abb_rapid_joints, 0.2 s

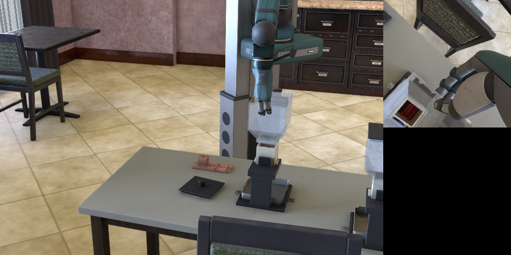R joints 43 48 76 49 6, 505 -385 1068, -33 39 -86, 58 -64 -51, 2, tips 15 37 124, 23 53 125, 6 54 125. Torso joints 791. Base. Camera 1693 -1330 1585, -81 46 -36, 50 87 -1
MoveAbsJ [42.7,48.2,75.8,49.4,5.7], vmax, fine, tool0;
g_MoveTo 1.6;
Set_thumb [14.9,36.9,123.7];
Set_index [23.4,53.4,124.7];
Set_middle [5.5,53.7,124.5];
Set_torso [790.6];
Set_base [0.0,0.0,0.0];

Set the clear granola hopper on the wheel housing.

MoveAbsJ [42.7,48.7,74.9,50.3,5.4], vmax, fine, tool0;
g_MoveTo 0.0;
Set_thumb [15.4,48.8,119.8];
Set_index [22.3,47.6,122.2];
Set_middle [5.5,46.5,121.2];
Set_base [-0.1,0.0,0.0];
